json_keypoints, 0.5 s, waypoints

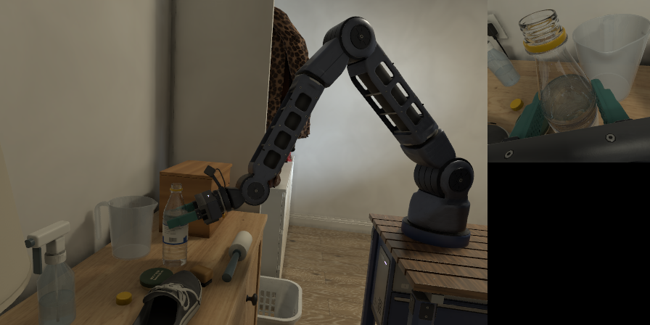R 914 315 121, 85 40 -34, 42 -91 0, 59. Camera 604 1069 406, 17 -97 -16, -98 -18 6
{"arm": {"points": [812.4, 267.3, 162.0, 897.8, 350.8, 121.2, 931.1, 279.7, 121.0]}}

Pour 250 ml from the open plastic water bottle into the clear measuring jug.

{"arm": {"points": [809.9, 271.3, 202.3, 897.1, 351.4, 160.8, 927.7, 284.6, 161.1]}}
